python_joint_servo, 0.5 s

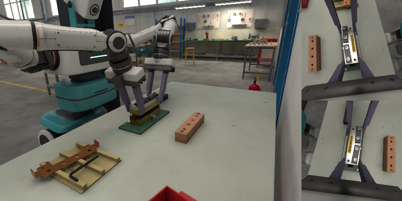R joints 111 44 -105 114 -67 67 -26, 405 -89 874, -1 33 -94, 100 2 0, 48. L joints 117 36 -111 113 -64 59 -21, 402 48 875, 1 -34 -94, -100 -2 0, 48. Torso joints 237. Base. Camera 819 -623 1137, -52 79 -33, 84 54 -3
right.servo_j([1.941, 0.771, -1.828, 1.987, -1.177, 1.163, -0.462])
right.gripper.move(0.048)
left.servo_j([2.048, 0.631, -1.944, 1.975, -1.122, 1.026, -0.361])
left.gripper.move(0.048)
torso.move(0.237)
base.move(0.000, 0.000, 0.000)

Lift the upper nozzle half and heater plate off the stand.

right.servo_j([1.965, 0.778, -1.817, 1.984, -1.147, 1.177, -0.468])
right.gripper.move(0.038)
left.servo_j([2.071, 0.636, -1.933, 1.972, -1.094, 1.046, -0.369])
left.gripper.move(0.038)
torso.move(0.238)
